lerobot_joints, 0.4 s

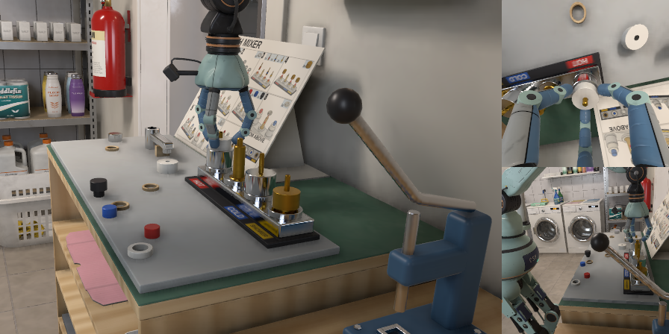R joints 2 41 75 0 56 -51, 594 -23 104, 1 0 -100, 66 75 0, 43, tips 0 -30 146, 26 15 146, -25 14 147. Torso joints 285. Base. Camera 239 -889 325, 42 86 -28, 91 -42 5
{"j1.pos": 2.2, "j2.pos": 41.0, "j3.pos": 74.9, "j4.pos": 0.3, "j5.pos": 56.4, "j6.pos": -51.1, "grip.pos": 30, "thumb_x.pos": 0.0, "thumb_y.pos": -30.1, "thumb_z.pos": 146.1, "index_x.pos": 25.9, "index_y.pos": 14.8, "index_z.pos": 146.2, "middle_x.pos": -24.8, "middle_y.pos": 13.9, "middle_z.pos": 146.6, "t1.pos": 285.3, "forward.pos": 0.0, "left.pos": 0.0, "turn_left.pos": 0.0}

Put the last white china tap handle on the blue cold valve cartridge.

{"j1.pos": 2.1, "j2.pos": 40.5, "j3.pos": 74.8, "j4.pos": 0.2, "j5.pos": 57.0, "j6.pos": -51.0, "grip.pos": 33, "thumb_x.pos": 0.0, "thumb_y.pos": -31.6, "thumb_z.pos": 146.3, "index_x.pos": 27.6, "index_y.pos": 15.3, "index_z.pos": 146.3, "middle_x.pos": -27.4, "middle_y.pos": 15.5, "middle_z.pos": 146.6, "t1.pos": 285.4, "forward.pos": 0.0, "left.pos": 0.0, "turn_left.pos": 0.0}
